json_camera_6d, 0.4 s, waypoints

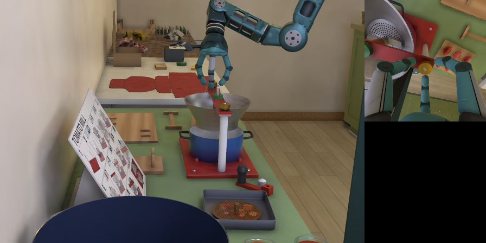R 100 -131 1713, -3 96 29, 14 -28 95, 48, tips 0 -32 152, 28 16 152, -28 16 152. Base. Camera 1356, 2 -96 -30
{"arm": {"position": [0.100, -0.131, 1.713], "rotation": [-0.989, -0.071, 0.129, 0.143, -0.283, 0.948], "gripper": 0.048, "thumb": [0.000, -0.032, 0.152], "index": [0.028, 0.016, 0.152], "middle": [-0.028, 0.016, 0.152]}, "base": [0.000, 0.000, 0.000]}

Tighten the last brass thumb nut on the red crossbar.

{"arm": {"position": [0.100, -0.131, 1.713], "rotation": [-0.988, -0.071, 0.134, 0.149, -0.283, 0.947], "gripper": 0.039, "thumb": [0.000, -0.027, 0.152], "index": [0.024, 0.014, 0.152], "middle": [-0.024, 0.014, 0.152]}, "base": [0.000, 0.000, 0.000]}
